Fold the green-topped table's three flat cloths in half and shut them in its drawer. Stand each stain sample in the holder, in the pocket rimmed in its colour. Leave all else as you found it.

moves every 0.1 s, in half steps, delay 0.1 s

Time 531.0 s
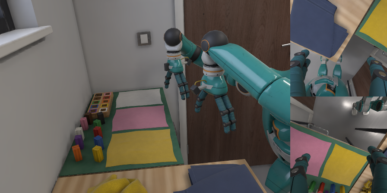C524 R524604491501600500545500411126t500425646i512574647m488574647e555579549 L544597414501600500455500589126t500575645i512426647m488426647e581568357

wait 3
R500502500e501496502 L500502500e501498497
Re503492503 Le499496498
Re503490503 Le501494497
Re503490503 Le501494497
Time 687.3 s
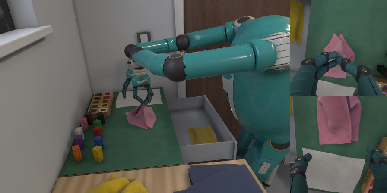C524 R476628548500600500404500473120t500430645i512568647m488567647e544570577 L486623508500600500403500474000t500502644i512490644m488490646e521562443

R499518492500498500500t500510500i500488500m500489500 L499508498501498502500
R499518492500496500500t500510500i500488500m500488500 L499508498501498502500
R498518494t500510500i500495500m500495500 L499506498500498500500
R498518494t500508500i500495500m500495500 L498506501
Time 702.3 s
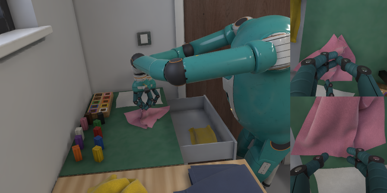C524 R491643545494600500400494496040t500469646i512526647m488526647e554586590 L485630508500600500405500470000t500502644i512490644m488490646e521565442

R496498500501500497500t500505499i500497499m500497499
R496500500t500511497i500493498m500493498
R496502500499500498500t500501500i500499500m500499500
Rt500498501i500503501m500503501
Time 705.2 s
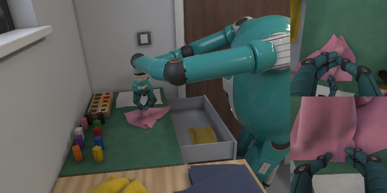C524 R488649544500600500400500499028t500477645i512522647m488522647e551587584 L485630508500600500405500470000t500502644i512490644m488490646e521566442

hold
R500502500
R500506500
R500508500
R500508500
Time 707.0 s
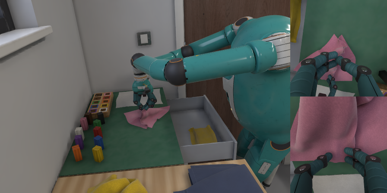C524 R488650544500600500400500499025t500477646i512519647m488520647e551587584 L486630508500600500405500470000t500502644i512490644m488490646e521566442

R500508500i500495500m500495500
Ri500495500m500494500
Ri500495500m500494500
Rt500499501i500495500m500494500
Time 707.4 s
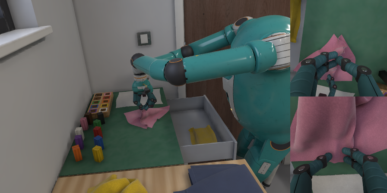C524 R488650544499600500400499499022t500477645i512515647m488518647e551587584 L485630508500600500405500470000t500502644i512490644m488490646e521566442

Ri500494500m500499500
Ri500494500
Rt500499500i500494500
R504510500t500501500i500498499m500498499
Rt500508498i500493497m500492498
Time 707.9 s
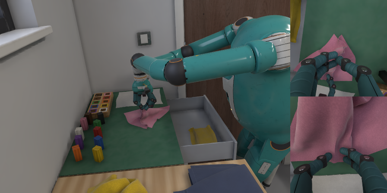C524 R487650544499600500400499499020t500476645i512510648m488517647e551587584 L485630508500600500405500470000t500502644i512490644m488490646e521566442

R506510499t500516495i500488495m500487496
R504508500499500498500t500520492i500484493m500485494
Rt500516494i500488495m500488495
R500504500t500510496i500490496m500491497
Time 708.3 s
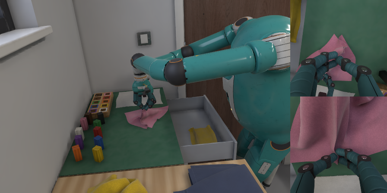C524 R488651544500600500400500499000t500490641i512502644m488505643e552587584 L485630508500600500405500470000t500502644i512490644m488490646e521566442

hold
R502506499t500510496i500489496m500494498
Rm500494498
hold
Rt500511495i500489495m500493497
Ri500488495
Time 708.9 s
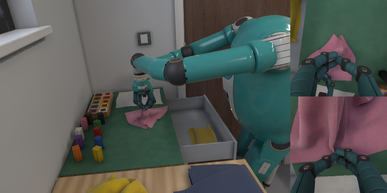C524 R488650544500600500400500499000t500490642i512501644m488503643e552587584 L485630508500600500405500470000t500502644i512490644m488490646e521565442

R501504502
R501500502 L500500500500502500500
R500492504t500512495 L500500500500504500500
R499480507 L500498500500506500500
R498472510 L501498502500506500500
R498470510i500488494m500493497 L501498502500506500500
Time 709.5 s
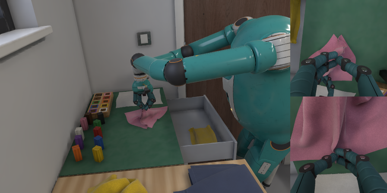C524 R488648545500600500400500499000t500490643i512500645m488502643e551587584 L485630508500600500404500472000t500502644i512490644m488490646e521565442

R497472508502498499500t500512494 L501498502500506500500
R494470507 L501496502
R492470508500496500500t500513494 L501496502499504498500
R493472509499496498500 L501494502
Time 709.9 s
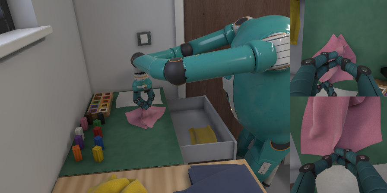C524 R487643547500600500400500498000t500490643i512500645m488502643e551583586 L486629508500600500403500476000t500502644i512490644m488490646e521565443

R491472508499494498500 L501492502500502500500
R490470507500494500500i500487494 L501492502
R492472506500494500500 L501490502
R492472506500494500500 L501488502
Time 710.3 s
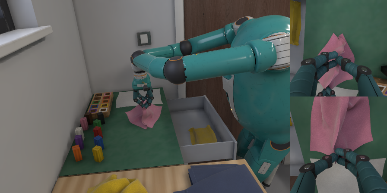C524 R485636549500600500400500494000t500490643i512501645m488502644e550580586 L486628508500600500402500478000t500502644i512490644m488490646e521564443

R490470507500492500500m500492497 L502486504
R489470505500492500500 L503486503
R489472505500492500500 L503484503
R490472502500490500500t500514494i500487493 L503482501500498500500
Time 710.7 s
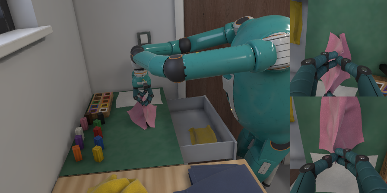C524 R483630550500600500401500489000t500490643i512500645m488501644e548576586 L486625509500600500403500478000t500502644i512490644m488490646e521563443

R490472502500490500500 L503482501
R487472501500490500500m500492496 L503482503500498500500
R486474502500490500500i500486493 L503482503500496500500
R485474500500490500500t500514493 L503480503500494500500
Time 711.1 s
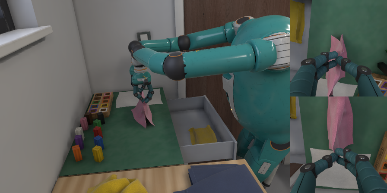C524 R480623551500600500402500481000t500490643i512500646m488501644e547572584 L487621510500600500403500477000t500502644i512490644m488490646e521560443

R485474500500490500500 L503480503500494500500
R485476500500490500500 L503482503
R487482501500492500500 L503486503502496499500
R491488499500494500500 L503490501
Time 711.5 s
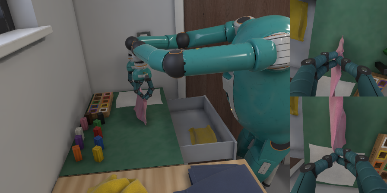C524 R478618551500600500403500475000t500490643i512500646m488501644e545568581 L487617510500600500404500473000t500502644i512490644m488490646e521558443

L501494502499498498500
hold
R500500500
hold
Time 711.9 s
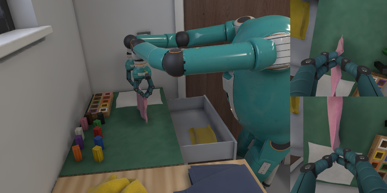C524 R476616551500600500404500471000t500490643i512500646m488501644e544566580 L488615510500600500404500471000t500502644i512490644m488490646e521558444

hold
hold
hold
hold
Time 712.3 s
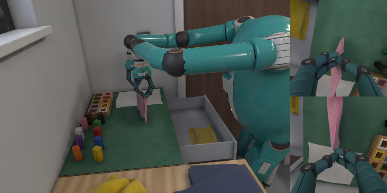C524 R476616550500600500404500472000t500490643i512500646m488501644e544566580 L488615510501600500404500471000t500502644i512490644m488490646e521558444

hold
hold
hold
hold
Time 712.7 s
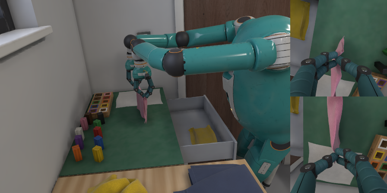C524 R476616551500600500404500472000t500490643i512500646m488501644e544566580 L488615510501600500404501471000t500502644i512490644m488490646e521558444

hold
hold
hold
hold
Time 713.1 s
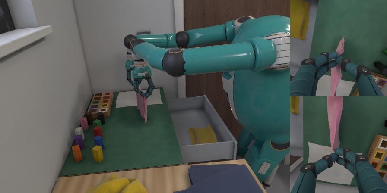C524 R476616551500600500404500472000t500490643i512500646m488501644e544566580 L488615510501600500404501471000t500502644i512490644m488490646e521558444

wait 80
B499500499
B491500492
B477499478
L506498499 B462500463
B450500452
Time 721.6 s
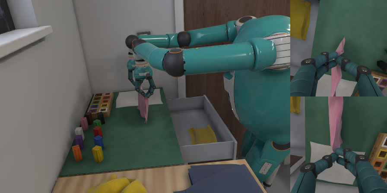C524 R480617554501600500403501474000t500490643i512500646m488501644e550566581 L491616513501600500403501474000t500502644i512490644m488490646e523558446

B444500447
L501500497501500502500 B444500448
B451500454
B464500464
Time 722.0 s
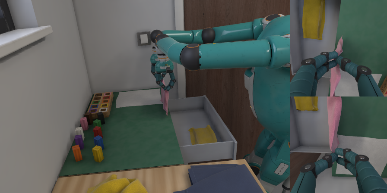C524 R514616569500600500401500489000t500490643i512500646m488501644e586566586 L519615528500600500401500489000t500502644i512490644m488490646e539558456

B480500479
hold
hold
R494504502
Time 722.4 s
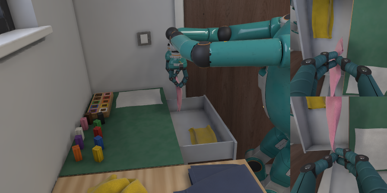C524 R530615575500600500400500496000t500490643i512500646m488501644e603566586 L532615533500600500400500496000t500502644i512490644m488490646e546558460

hold
hold
hold
hold
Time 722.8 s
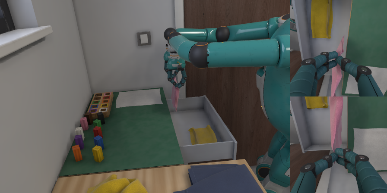C524 R529616575500600500400500496000t500490643i512500646m488501644e602566586 L530615533500600500400500496000t500502644i512490644m488490646e546558460

hold
hold
L502498499
R500500500 L500500500
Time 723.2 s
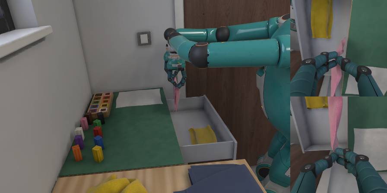C524 R529616575500600500400500496000t500490643i512500646m488501644e602566586 L530615533500600500400500496000t500502644i512490644m488490646e546558460

hold
hold
hold
hold
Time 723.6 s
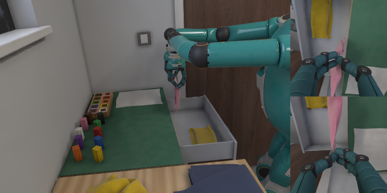C524 R529616575500600500400500496000t500490643i512500646m488501644e602566586 L530615533500600500400500496000t500502644i512490644m488490646e546558460

hold
hold
hold
hold
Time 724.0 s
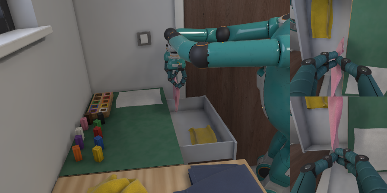C524 R529616575500600500400500496000t500490643i512500646m488501644e602566586 L530615533500600500400500496000t500502644i512490644m488490646e546558460

hold
hold
hold
hold
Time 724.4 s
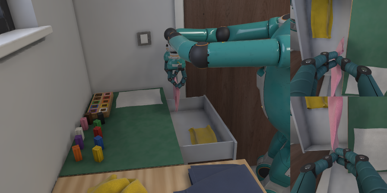C524 R529616575500600500400500496000t500490643i512500646m488501644e602566586 L530615533500600500400500496000t500502644i512490644m488490646e546558460

hold
hold
hold
hold
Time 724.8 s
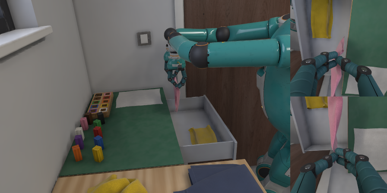C524 R529616575500600500400500496000t500490643i512500646m488501644e602566586 L530615533500600500400500496000t500502644i512490644m488490646e546558460

hold
hold
hold
hold
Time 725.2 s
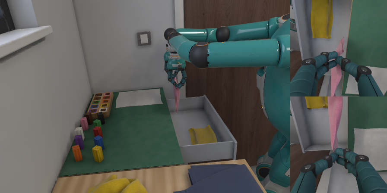C524 R529616575500600500400500496000t500490643i512500646m488501644e602566586 L530615533500600500400500496000t500502644i512490644m488490646e546558460

hold
hold
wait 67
R501508502 L501508502
R502518504 L502520504
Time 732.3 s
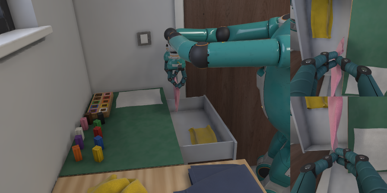C524 R529616575500600500400500496000t500490643i512500646m488501644e602566586 L530615533500600500400500496000t500502644i512490644m488490646e546558460

R501530508 L503534507
R501538508 L503544507
R499548507 L501550506
R496554506 L497554503
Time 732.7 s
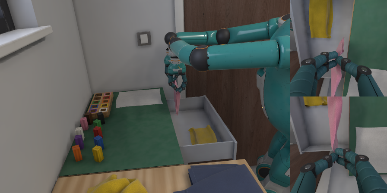C524 R529623576500600500400500496000t500490643i512500646m488501644e603569586 L531623534500600500400500496000t500502644i512490644m488490646e547561461

R495554504 L493554505
R492552501 L490554502
R487552501 L487552501
R483552501 L485552500
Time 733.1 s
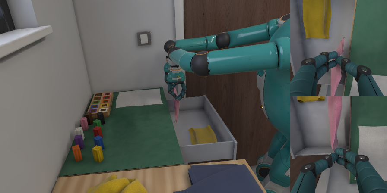C524 R528633577500600500400500496000t500490643i512500646m488501644e602574584 L530633535500600500400500496000t500502644i512490644m488490646e548567463

R485552500 L485552500
R488550498 L489552500
R503546501 L502546499
R520540502 L520540502
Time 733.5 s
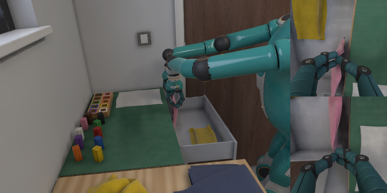C524 R525646577500600500400500496000t500490643i512500646m488501644e599577575 L527646535500600500400500496000t500502644i512490644m488490646e550573465

R536534502501500502500 L536534502
R545532503 L544530501
R545532503 L544530501
R544534501 L543534499
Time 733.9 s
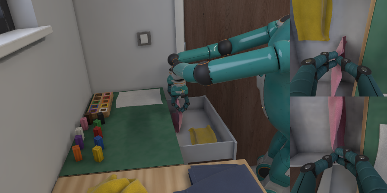C524 R532652577500600500400500496000t500490643i512500646m488501644e606584583 L534652535500600500400500496000t500502644i512490644m488490646e551577464

R542536502e534522533 L542536502
R540538503 L539538501
R538538503 L539540501
R540540503 L540540503
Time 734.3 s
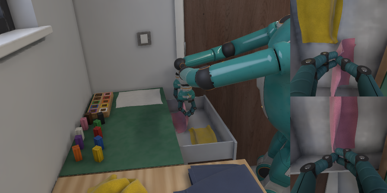C524 R542661578499600500400499496000t500490643i512500646m488501644e614590591 L543661535500600500400500496000t500502644i512490644m488490646e552582464

R540538503 L539538501
R540540503 L539538501
R538540503 L539538501
R538538501 L539538501
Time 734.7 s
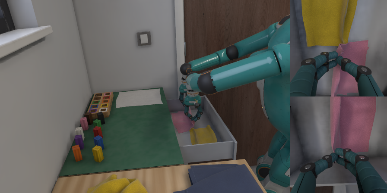C524 R550669578500600500400500496000t500490643i512500646m488501644e621595595 L552669536500600500400500496000t500502644i512490644m488490646e554587465

R536534502 L537534500
R532530504 L532530499
R523522503 L524522501
R516514502 L515516500
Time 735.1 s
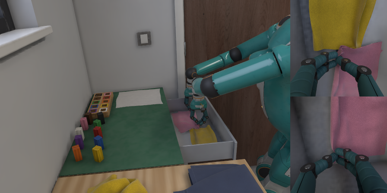C524 R557676579500600500400500496000t500490643i512500646m488501644e627600598 L559676536500600500400500496000t500502644i512490644m488490646e557591465

R509508501 L506508499
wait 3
Ri500486493
Rt500509496i500494496m500498498 Lt500494496i500503499m500507497
Rt500498500i500508500m500509501 Lt500508500i500496501m500498500
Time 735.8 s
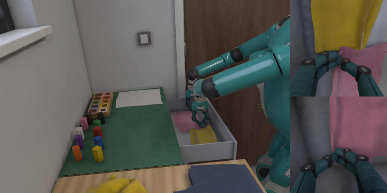C524 R559678579500600500400500496000t500490643i512500646m488501644e629601598 L561678536500600500400500496000t500502644i512490644m488490646e558593466

Rt500491502i500517501m500517503 Lt500517502i500491502m500492501
Rt500488503i500518501m500517503 Lt500518502i500490502m500490501
Rt500491502 Lt500512501i500494501m500493501
Ri500506500m500505500
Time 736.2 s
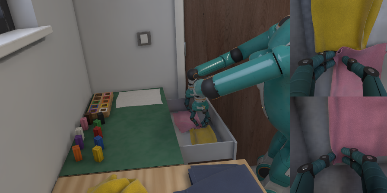C524 R559677579500600500400500496018t500481645i512516646m488517647e629601598 L561678536500600500400500496018t500518645i512482646m488482646e558593466

Rt500499500m500501500 Lt500501500
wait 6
R500494500 L500494500
R500488500 L500486500
R500478500 L500478500
